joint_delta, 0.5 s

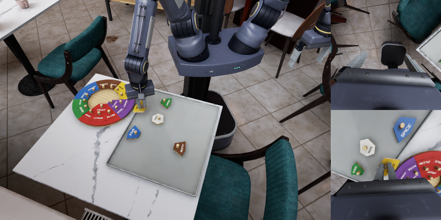R joints 23 22 -23 112 -11 33 -38, 322 -454 822, 0 0 -100, 6 -100 0, 11. L joints -25 15 -10 100 -18 72 21, 418 171 1025, 0 0 -100, 0 -100 0, 110. Torso joints 478. Base. Camera 944 -489 1532, -62 14 -77, 22 98 0

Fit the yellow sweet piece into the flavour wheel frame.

R526489414492595504719497 B500500500
